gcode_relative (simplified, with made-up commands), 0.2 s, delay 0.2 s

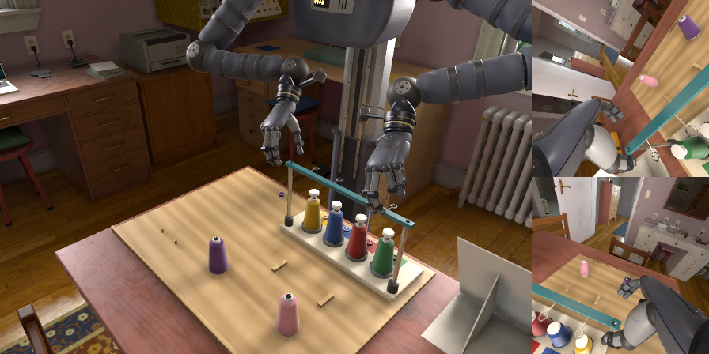R 326 31 258, 5 37 -93, 99 -12 0, 69, tips 15 5 124, 23 89 125, 7 89 125, -10 40 63, -22 40 57. L 359 323 269, 5 40 -91, -99 12 0, 69, tips 15 -5 124, 24 -89 126, 6 -89 125, -10 -41 62, -22 -40 57. Base. Camera 1048 582 746, -65 -56 -52, -65 76 -1

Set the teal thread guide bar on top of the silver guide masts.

T1 G91 G1 X14.0 Y-18.3 Z17.0 A0.0 B0.0 C0.0 S69.4
T1 M100 (ring) 0.0 0.0 1.1
T1 M100 (little) 0.9 -0.3 1.1
T2 G91 G1 X4.1 Y-0.7 Z8.9 A0.0 B0.0 C0.0 S70.0
T2 M100 (ring) 0.0 0.0 1.1
T2 M100 (little) 0.8 0.3 1.1
